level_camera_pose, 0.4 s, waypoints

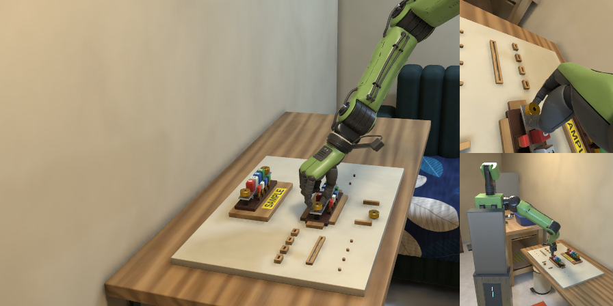R 177 602 1281, -8 99 7, -88 -4 -47, 8, tips 15 30 124, 16 64 125, 6 43 68, -10 40 60. Base. Camera 1491, -2 34 94, 100 5 0
R544650570492599507412496453008t500500500i500500500m500500500r500500500 B500500500

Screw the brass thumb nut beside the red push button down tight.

R544651570498600502403498524000t503513496i501486496m500501496r500502496
